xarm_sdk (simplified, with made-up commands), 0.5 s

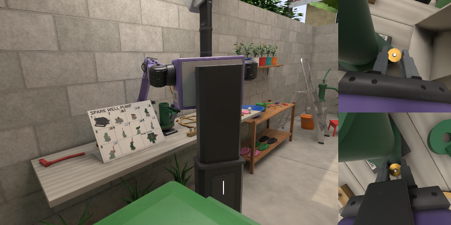R 495 115 882, -7 43 -90, 99 17 0, 27. L 420 240 881, -58 -44 -69, -61 80 0, 29. Base. Camera -929 364 1282, 96 -16 -23, -17 -98 -5
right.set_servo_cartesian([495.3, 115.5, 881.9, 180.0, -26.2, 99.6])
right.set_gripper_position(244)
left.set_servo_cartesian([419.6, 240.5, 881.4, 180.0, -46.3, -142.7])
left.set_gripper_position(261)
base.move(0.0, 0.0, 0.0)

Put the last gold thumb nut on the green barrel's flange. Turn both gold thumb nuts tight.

right.set_servo_cartesian([493.6, 113.6, 881.7, 180.0, -25.9, 141.4])
right.set_gripper_position(154)
left.set_servo_cartesian([417.2, 242.4, 881.9, 179.9, -46.6, -100.8])
left.set_gripper_position(153)
